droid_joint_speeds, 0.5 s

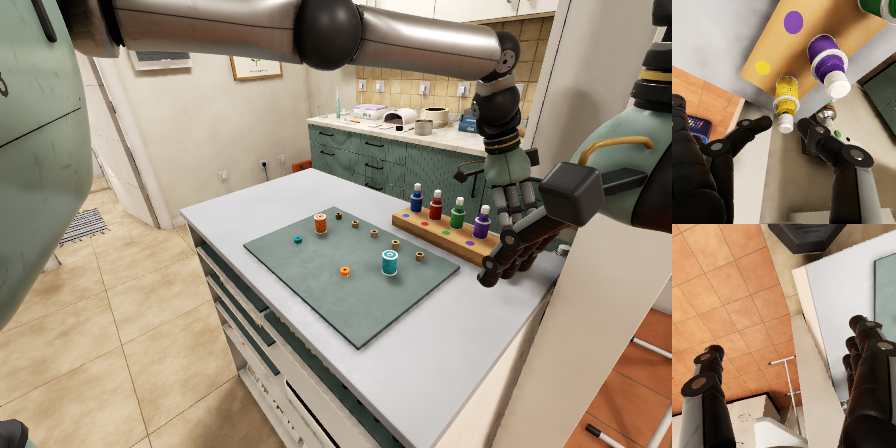R joints 122 40 -119 123 -71 16 80, 446 -191 244, 0 0 -100, 0 100 0, 126, tips 0 -75 145, 23 74 147, 0 74 147, -23 74 147. L joints 84 -1 -104 19 -61 19 -19, 771 82 113, 22 -25 -94, 71 71 -2, 25, tips 0 23 144, 23 -97 134, 0 -20 146, -23 -95 136. Torso joints 864. Base. Camera 211 -253 422, 36 79 -49, 90 -44 -5

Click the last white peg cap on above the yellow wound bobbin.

[0.00, 0.00, 0.00, 0.00, 0.00, 0.00, 0.00, 0.00, 0.000, 0.000, 0.000, 0.000, 0.000, 0.000, 0.000, 0.000, 0.000, 0.000, 0.000, 0.000, 0.03, 0.25, 0.34, 0.53, -0.12, -0.40, 0.11, 0.80, 0.000, 0.000, 0.000, 0.000, -0.004, -0.004, 0.000, 0.000, 0.000, 0.000, -0.005, -0.003, 0.000, 0.000, 0.000, 0.000]
